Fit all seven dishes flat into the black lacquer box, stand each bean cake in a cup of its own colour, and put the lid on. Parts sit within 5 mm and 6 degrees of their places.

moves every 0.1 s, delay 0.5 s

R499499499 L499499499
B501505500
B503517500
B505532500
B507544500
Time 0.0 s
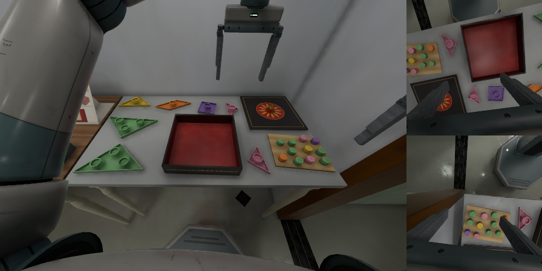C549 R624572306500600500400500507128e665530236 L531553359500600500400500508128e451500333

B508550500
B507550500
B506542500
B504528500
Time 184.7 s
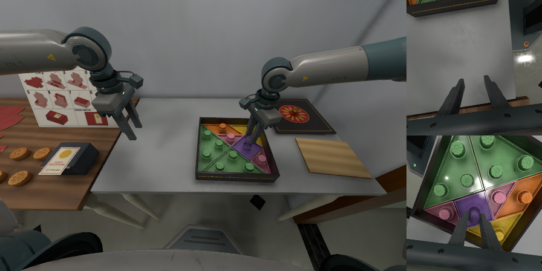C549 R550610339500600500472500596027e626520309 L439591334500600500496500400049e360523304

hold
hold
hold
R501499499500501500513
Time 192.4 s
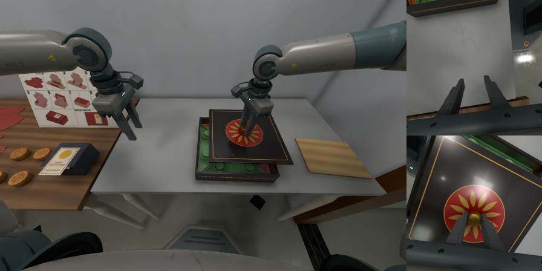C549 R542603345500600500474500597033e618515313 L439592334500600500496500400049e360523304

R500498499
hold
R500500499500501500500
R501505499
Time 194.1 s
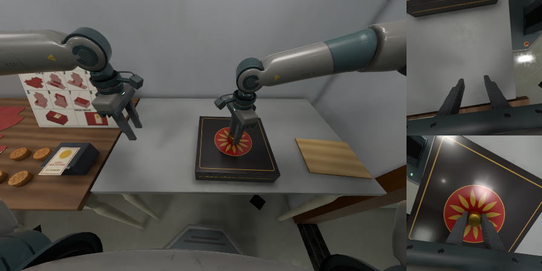C549 R533608340500600500475500597033e611516318 L439592334500600500496500400049e360523304

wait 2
R501500499
R501499499
R502492499
R502481498
R505465497
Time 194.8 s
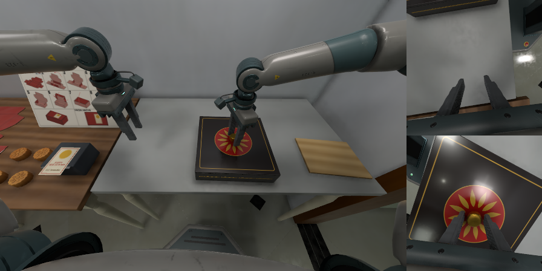C549 R532608340500600500475500597048e611516318 L439591334500600500496500400049e360523304

R510452496500500501522
R518444493e519474476
R528443491500500500500e525474470
R538448487e533480465
R548457484e540488461
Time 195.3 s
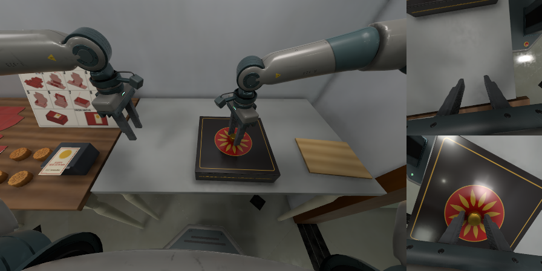C549 R533606339500600500475500597048e611515318 L439591334500600500496500400049e360523304

R554468482e544497460
R557478481e546504459
R551487483e540509464
R541493486e531510471
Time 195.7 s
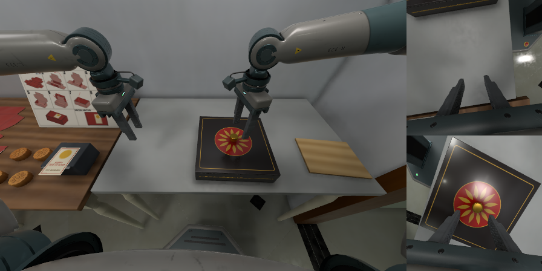C549 R539588338500600500475500597070e620506308 L439592334500600500496500400049e360523304

R527497491e519507482
hold
hold
hold
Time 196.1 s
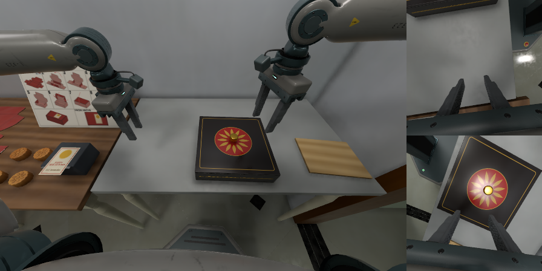C549 R555578332500600501475499597070e634506294 L439592335500600500496500400049e360523304

hold
hold
hold
hold
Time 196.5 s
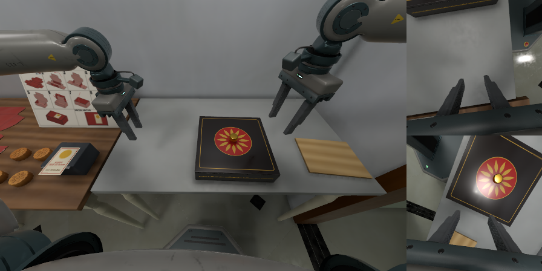C549 R564577330500600500475500597070e639507289 L439591335500600500496500400049e360523304

hold
hold
hold
hold
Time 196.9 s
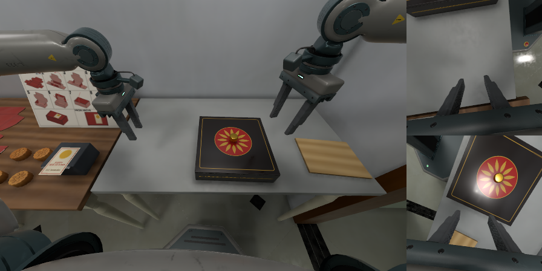C549 R564577330500600500475500597070e639507289 L439592335500600500496500400049e360523304

hold
hold
hold
hold
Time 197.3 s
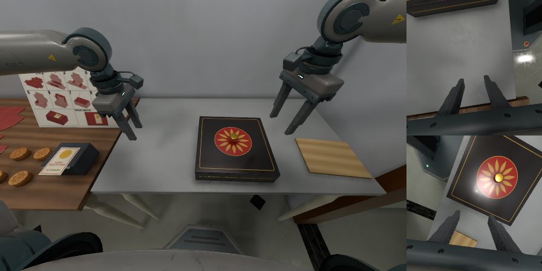C549 R564577330500600500475500597070e639507289 L439592335500600500496500400049e360523304

done
